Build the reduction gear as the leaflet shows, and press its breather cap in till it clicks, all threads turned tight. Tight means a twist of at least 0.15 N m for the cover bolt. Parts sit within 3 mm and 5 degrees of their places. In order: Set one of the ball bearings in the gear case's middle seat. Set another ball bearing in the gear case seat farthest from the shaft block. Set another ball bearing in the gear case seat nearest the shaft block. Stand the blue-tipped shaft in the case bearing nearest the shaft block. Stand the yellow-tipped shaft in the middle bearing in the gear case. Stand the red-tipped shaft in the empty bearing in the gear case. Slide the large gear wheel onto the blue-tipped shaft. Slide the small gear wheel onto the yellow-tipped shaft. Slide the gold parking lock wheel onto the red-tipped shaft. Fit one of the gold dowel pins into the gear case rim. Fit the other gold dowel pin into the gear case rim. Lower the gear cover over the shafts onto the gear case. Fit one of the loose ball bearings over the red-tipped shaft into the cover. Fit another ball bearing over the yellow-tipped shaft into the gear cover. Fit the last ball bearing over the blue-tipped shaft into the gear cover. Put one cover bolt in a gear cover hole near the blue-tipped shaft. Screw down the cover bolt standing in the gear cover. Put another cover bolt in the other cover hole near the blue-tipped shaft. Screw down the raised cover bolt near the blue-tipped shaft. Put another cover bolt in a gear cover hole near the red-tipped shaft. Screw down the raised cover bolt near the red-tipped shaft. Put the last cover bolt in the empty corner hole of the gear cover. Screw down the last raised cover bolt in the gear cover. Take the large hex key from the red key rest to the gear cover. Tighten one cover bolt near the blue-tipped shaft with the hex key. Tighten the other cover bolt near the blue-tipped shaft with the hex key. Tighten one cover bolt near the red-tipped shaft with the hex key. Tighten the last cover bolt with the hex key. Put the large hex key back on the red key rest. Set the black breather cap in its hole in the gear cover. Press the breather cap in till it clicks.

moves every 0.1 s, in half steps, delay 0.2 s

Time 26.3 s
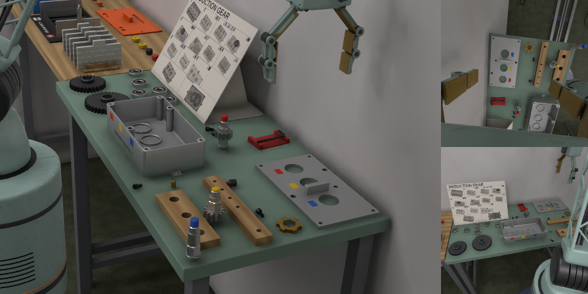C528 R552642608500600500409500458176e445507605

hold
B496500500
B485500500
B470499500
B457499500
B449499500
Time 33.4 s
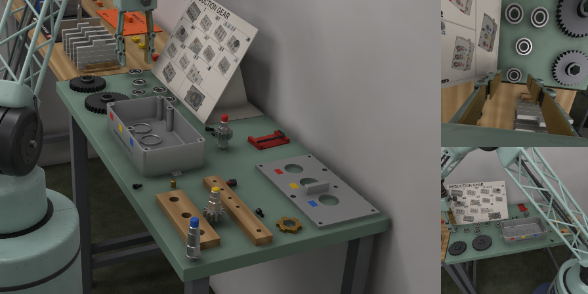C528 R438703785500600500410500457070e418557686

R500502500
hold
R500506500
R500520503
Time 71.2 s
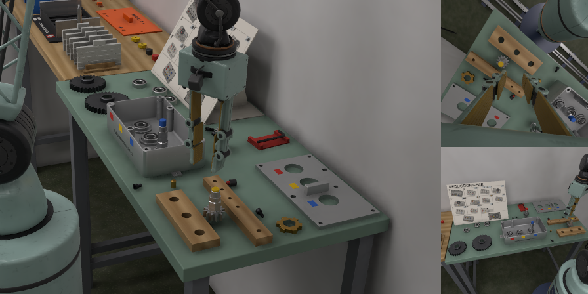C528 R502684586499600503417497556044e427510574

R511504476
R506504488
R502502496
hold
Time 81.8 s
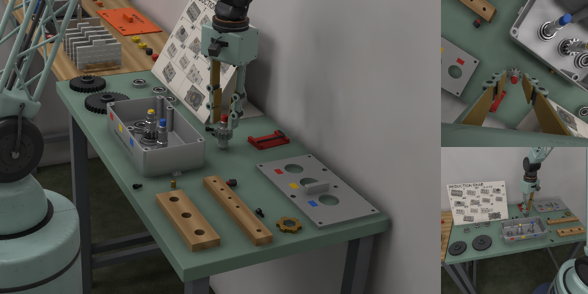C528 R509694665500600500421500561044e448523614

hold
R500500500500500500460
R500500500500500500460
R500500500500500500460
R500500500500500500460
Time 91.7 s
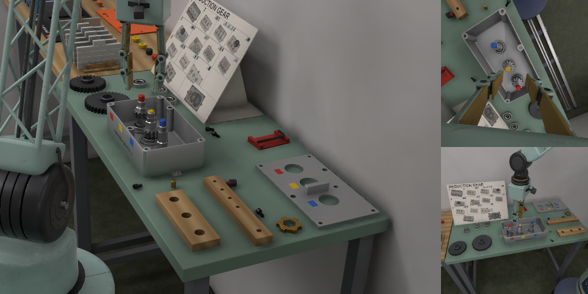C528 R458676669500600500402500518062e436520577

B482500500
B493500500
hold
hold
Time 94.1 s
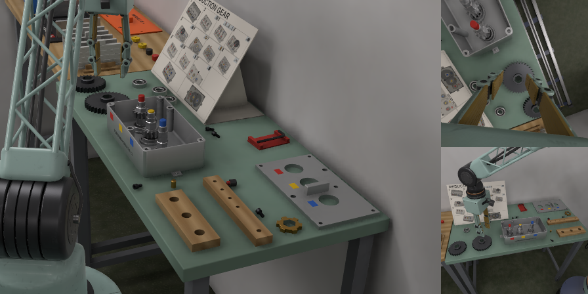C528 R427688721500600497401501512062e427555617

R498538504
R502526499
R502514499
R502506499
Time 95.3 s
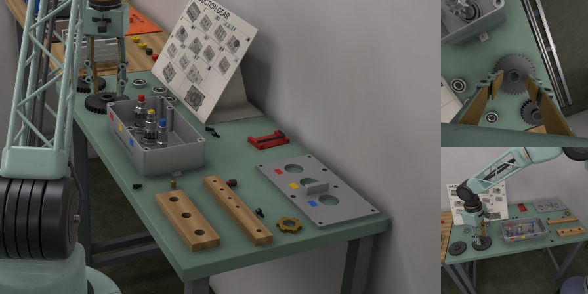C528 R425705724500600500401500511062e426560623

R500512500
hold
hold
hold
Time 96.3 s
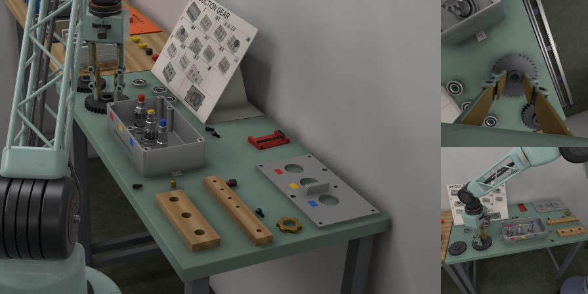C528 R425708724500600500401500512039e426561624

R500500500500500500490
R500500500500500500490
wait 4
R500484500
R500464500
R500440500
R501424502
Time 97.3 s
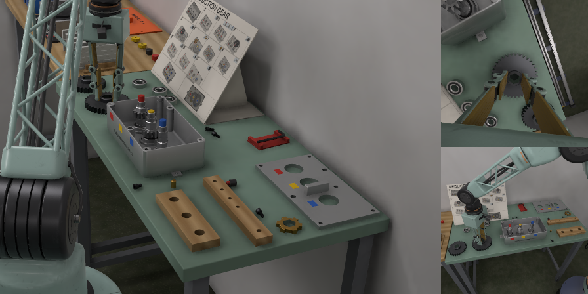C528 R425707724500600500401500512038e426561623

R503404500
R505398493
R512402480
R523416464501498502500
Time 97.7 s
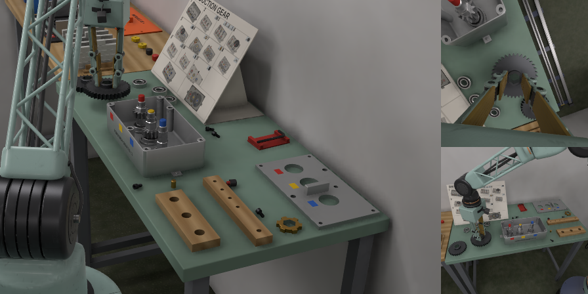C528 R425694724500600499401500512038e426556619

R535434441
R542456428
R546478420
R550488419496498498500
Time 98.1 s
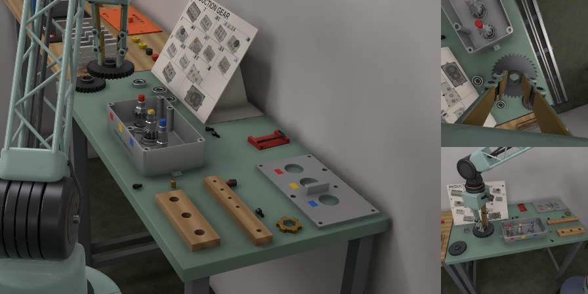C528 R431676715499600501401499511038e430542604

R550492419
R549492417
R548492419497498500500
R549492420
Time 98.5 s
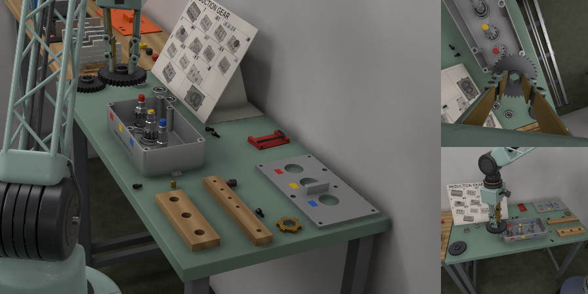C528 R441676699499600501400499510038e434535594

R549492417
R549492417496500498500
R549492420496498498500
R549492420
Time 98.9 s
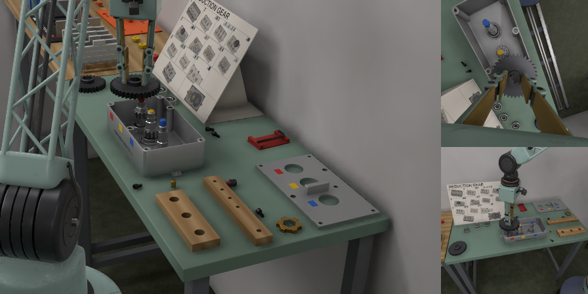C528 R451676681499600502400499509038e439528581

R549494420
R546494423496498498500
R540494432
R534494443
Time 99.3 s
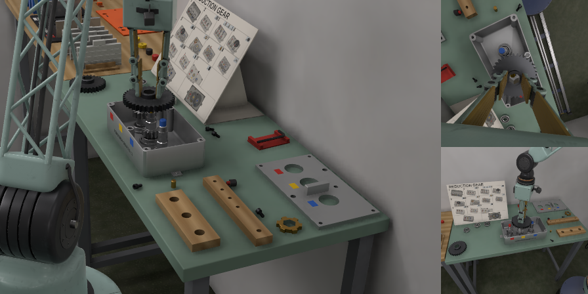C528 R463677661499600501400499508038e443521567

R525494457
R519496472
R510498484
R503496495
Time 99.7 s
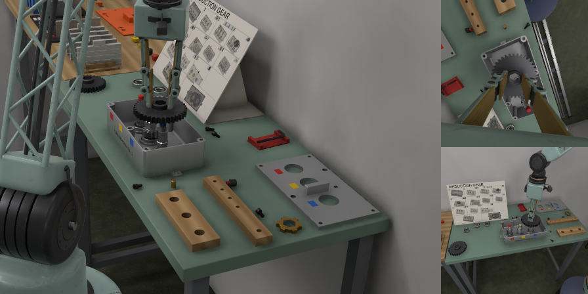C528 R470678650499600501400499507038e445519561

R500494500500500500500
R500492500
hold
hold
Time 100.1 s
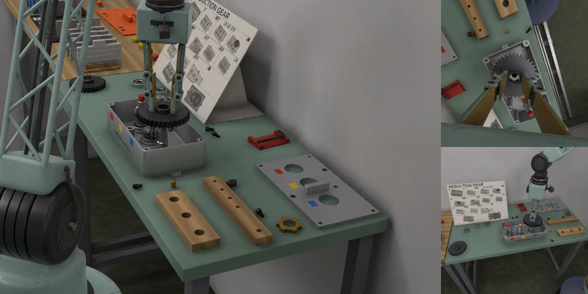C528 R471679649500600500400500507038e445519561

R500512500
R500534500
R500546500
R499540498
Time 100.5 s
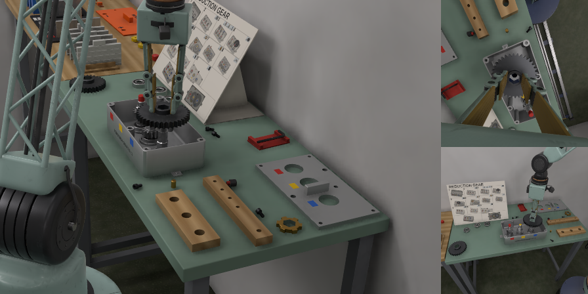C528 R471680648500600500400500507038e446519562

R500530500
R499522498
R499510498
R500500500
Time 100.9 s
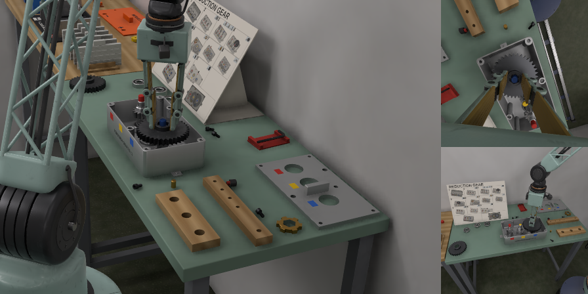C528 R471691649500600500400500507038e448523569

R500494500
hold
hold
hold
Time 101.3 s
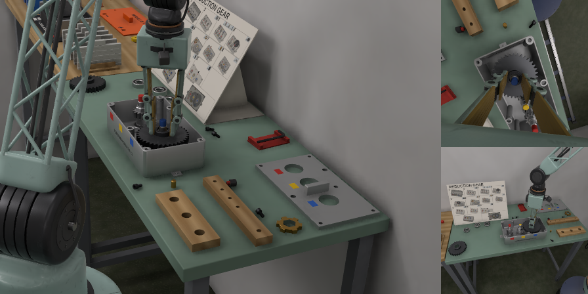C528 R471694649500600500400500507038e448524571

R499492498
R500498497
R502502499
R500502500
R500500500
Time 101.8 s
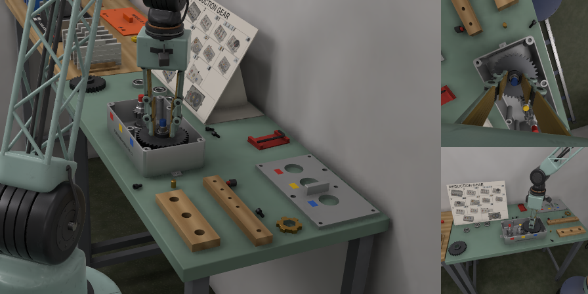C528 R471696648500600500400500507038e449524572

R500500500
R499500498
R499500498
R502500499
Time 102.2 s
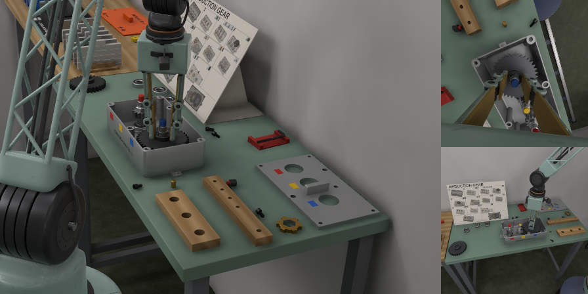C528 R471698649500600500400500507038e449525573

R500502500
R499500498
R499498498
R500496500
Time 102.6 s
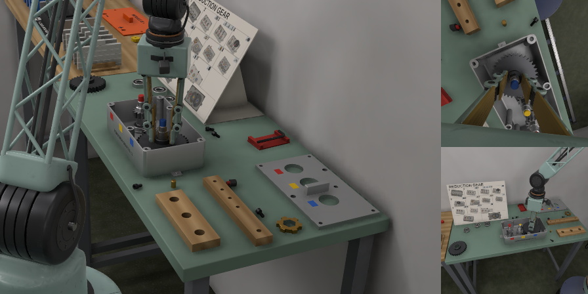C528 R471700648499600500400499507038e450525575

R500496500
R500496500
hold
hold
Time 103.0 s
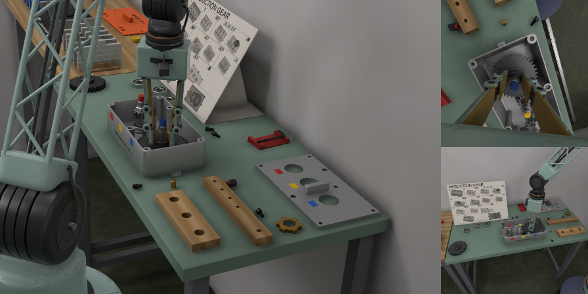C528 R471701648500600500400500507038e450526576

R500490500
hold
hold
hold
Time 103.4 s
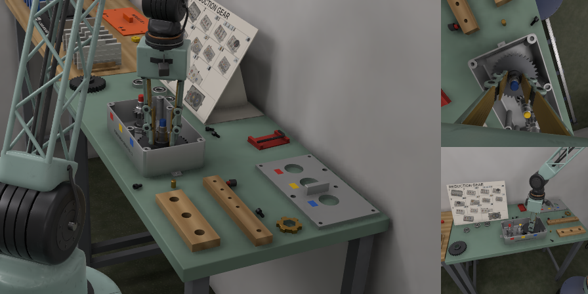C528 R471701648500600500400500507038e450526576

R500500500500500500524
hold
hold
hold
hold
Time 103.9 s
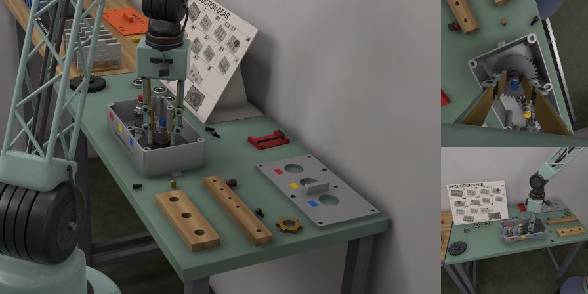C528 R471701649500600500400500507057e450526576

hold
R499492498
R500470500
R500444500
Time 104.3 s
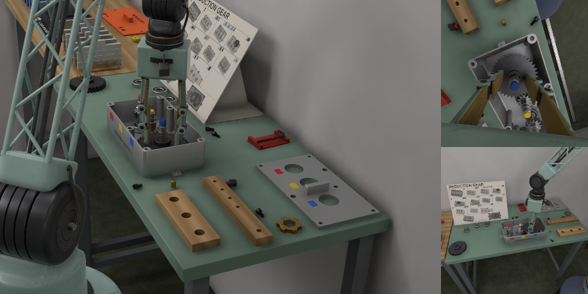C528 R471701648500600500400500507062e450526575

R500420503
R493412513
R481414531500502500500
R468434553500504500500
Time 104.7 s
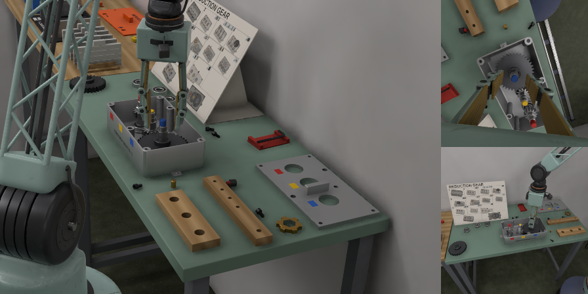C528 R471687649500600501400500507062e447522568

R456464573498506501500
R449494587498506501500
R445512592498504501500
R446516589501504502500
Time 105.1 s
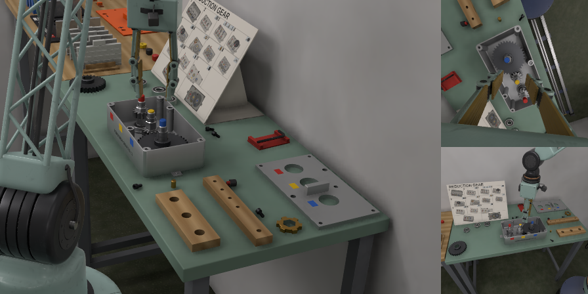C528 R462675664500600500401500511062e442522570

R446520589501506502500
R446518589504508502500
R444518590504508502500
R446518589504506502500
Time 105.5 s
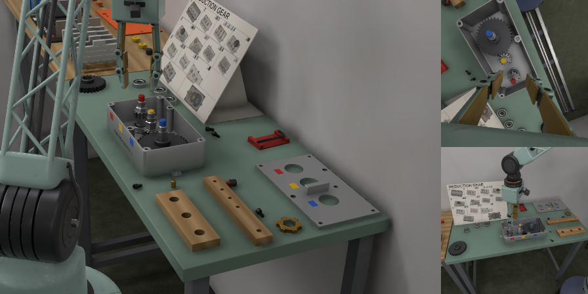C528 R450679683500600499401501515062e438530586

R446520589504506502500
R446520589504506502500
R444518590504506502500
R446518589504508502500
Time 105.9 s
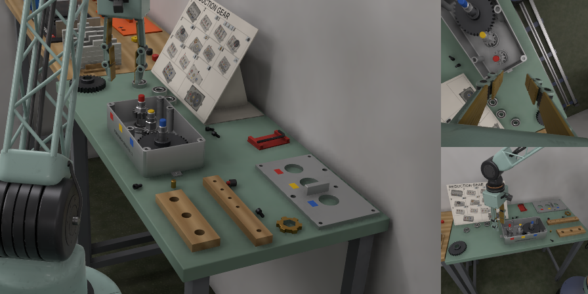C528 R438682702500600499402501520062e433540600

R446518589504508502500
R446520589504506502500
R445520592504506502500
R445520592503506500500
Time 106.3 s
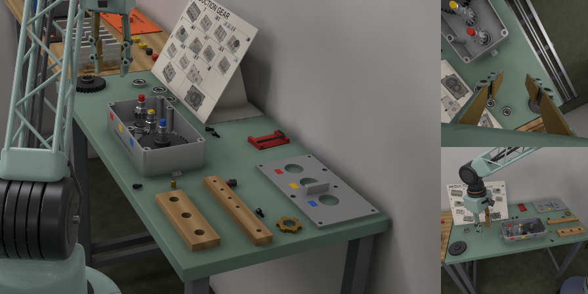C528 R427685722500600498403501526062e427552615

R446520589503506500500
R446522589504506502500
R447522588506506501500
R450526581506504501500
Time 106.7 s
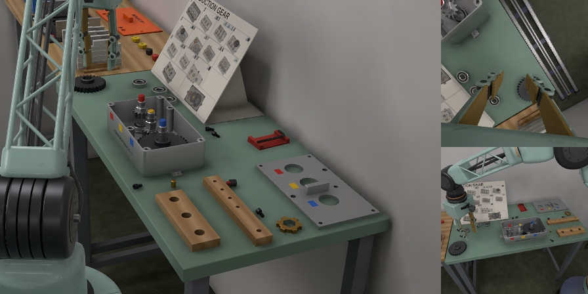C528 R415688741500600498405501530062e421569630

R457532568504504502500
R471536551
R484536531
R491532515
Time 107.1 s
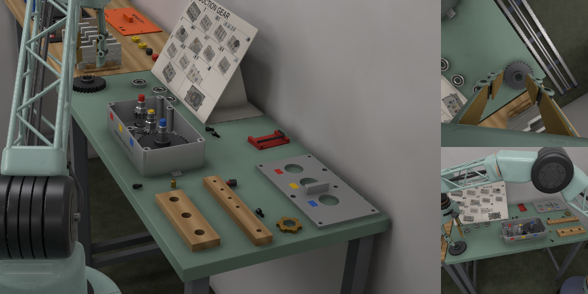C528 R406693754500600498406501533062e416583640

R497522505
R498514501
hold
hold
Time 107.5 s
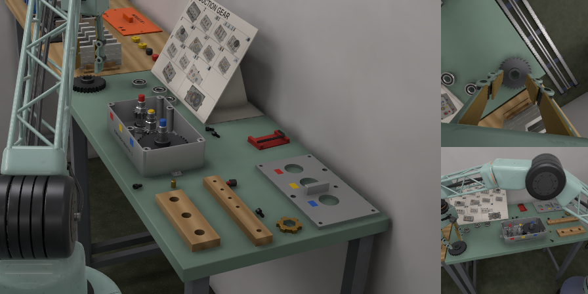C528 R405699757500600499406500533062e415589643

hold
R499518498
R497534500
R498538501
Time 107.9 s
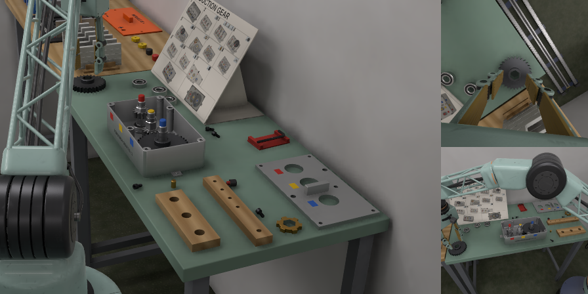C528 R405700757500600500406500533062e415589643

R500528500
R500516500
R500510500
hold
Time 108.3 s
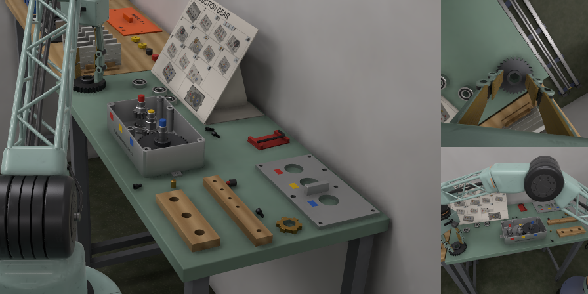C528 R405707757500600500406500533062e415591644

hold
hold
hold
R500500500500500500460
R500500500500500500460
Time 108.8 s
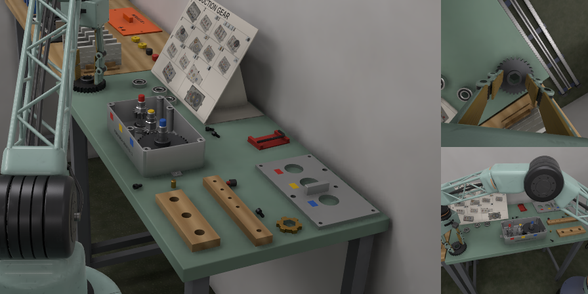C528 R405708757500600500406500533062e415591644

R500500500500500500460
R500500500500500500460
R500500500500500500462
hold
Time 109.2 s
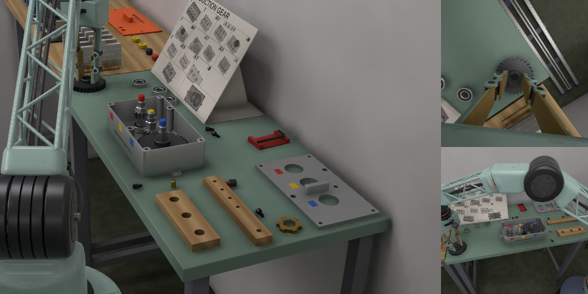C528 R405708757500600500406500533038e415591644

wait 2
R500484500
R502464499
R505442491
R511428481
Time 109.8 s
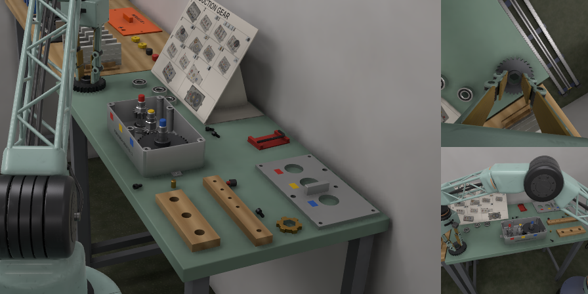C528 R405705757500600499406500533038e415590644

R524430463500496500500
R536438446500494500500
R543454432500496500500
R547462424497496500500
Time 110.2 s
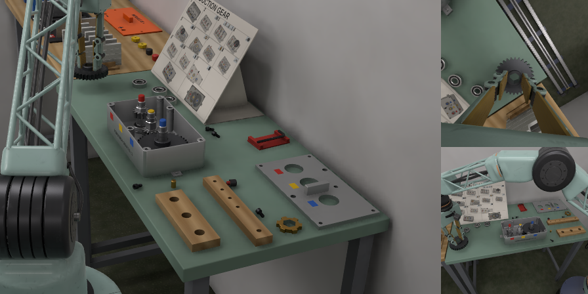C528 R409693750500600501405500531038e418576635

R550468422497494500500
R550470422494492499500
R550470422496492498500
R550472422496494498500
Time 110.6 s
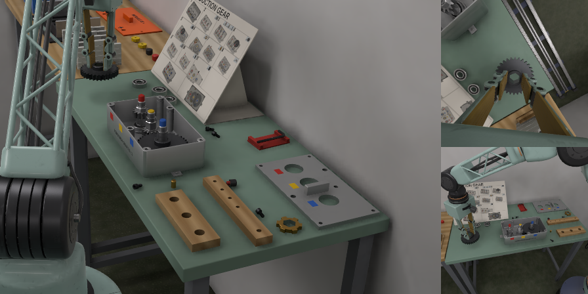C528 R419688735499600502404499527038e423563625

R549470420496494498500
R550470422496492501500
R549470423496492501500
R551470423496492498500
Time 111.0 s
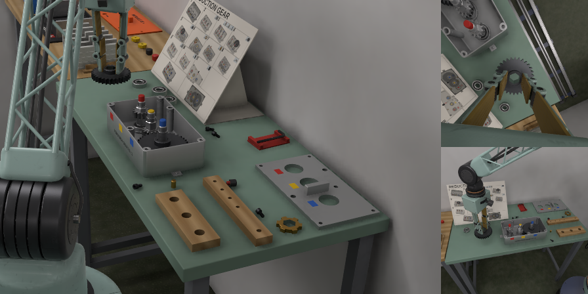C528 R431682716499600502402499521038e430546608

R550470422496492498500
R550472422496492498500
R550472422496494498500
R549472423497494500500
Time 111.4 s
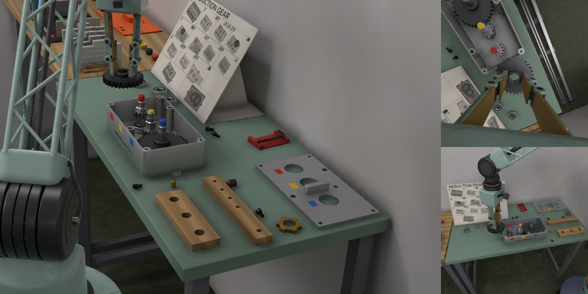C528 R441678701499600501401499516038e434538598

R549472423497494500500
R550472422496494498500
R551480423496494498500
R550492427496494498500
